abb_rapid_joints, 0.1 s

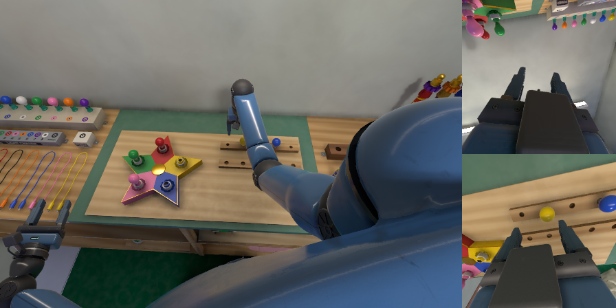R joints 15 31 76 0 -107 16, 595 -352 911, 0 1 -100, -52 -85 -1, 78. L joints 36 -5 107 76 -60 87, 548 321 1006, 92 -37 -10, 38 86 33, 54. Torso joints 701. Base. Camera 93 -34 1617, 49 -27 -83, -48 -88 0
T_ROB_R: MoveAbsJ [15.0,31.0,76.2,0.4,-107.2,16.4], vmax, fine, tool0;
T_ROB_R: g_MoveTo 77.9;
T_ROB_L: MoveAbsJ [35.7,-5.2,106.6,76.1,-59.9,87.3], vmax, fine, tool0;
T_ROB_L: g_MoveTo 54.3;
Set_torso [700.5];
Set_base [0.0,0.0,0.0];

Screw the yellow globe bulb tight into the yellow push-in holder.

T_ROB_R: MoveAbsJ [16.7,30.4,73.5,-0.1,-104.1,-1.4], vmax, fine, tool0;
T_ROB_L: MoveAbsJ [35.7,-5.1,106.5,76.2,-59.9,87.2], vmax, fine, tool0;
Set_base [-0.1,-0.1,0.0];
